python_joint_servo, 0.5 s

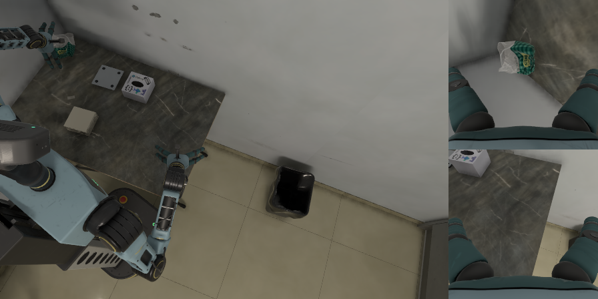R joints -17 20 -7 138 30 -68 77, 429 -131 888, 63 44 -64, 57 -82 0, 112, tips 19 -93 114, 19 93 114, -19 93 114, -19 -93 114. L joints -36 122 -15 82 100 -20 55, 473 653 889, 39 36 -85, -62 -58 -53, 112, tips 18 95 113, 19 -95 113, -19 -93 114, -19 94 113. Torso joints 686. Base. Camera 138 -459 2024, 33 15 -93, 59 -81 8
right.servo_j([-0.293, 0.345, -0.125, 2.404, 0.518, -1.182, 1.344])
right.gripper.move(0.112)
right.move_thumb(0.019, -0.093, 0.114)
right.move_index(0.019, 0.093, 0.114)
right.move_middle(-0.019, 0.093, 0.114)
right.move_ring(-0.019, -0.093, 0.114)
left.servo_j([-0.632, 2.130, -0.270, 1.437, 1.742, -0.353, 0.952])
left.gripper.move(0.112)
left.move_thumb(0.018, 0.095, 0.113)
left.move_index(0.019, -0.095, 0.113)
left.move_middle(-0.019, -0.093, 0.114)
left.move_ring(-0.019, 0.094, 0.113)
torso.move(0.686)
base.move(0.000, 0.000, 0.000)

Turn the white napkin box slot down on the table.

right.servo_j([-0.290, 0.345, -0.125, 2.406, 0.518, -1.185, 1.346])
right.move_thumb(0.019, -0.094, 0.113)
right.move_index(0.019, 0.094, 0.112)
right.move_middle(-0.019, 0.094, 0.112)
right.move_ring(-0.019, -0.094, 0.112)
left.servo_j([-0.353, 2.152, -0.359, 1.492, 1.834, -0.517, 0.804])
left.move_index(0.019, -0.094, 0.113)
left.move_middle(-0.019, -0.095, 0.112)
torso.move(0.685)
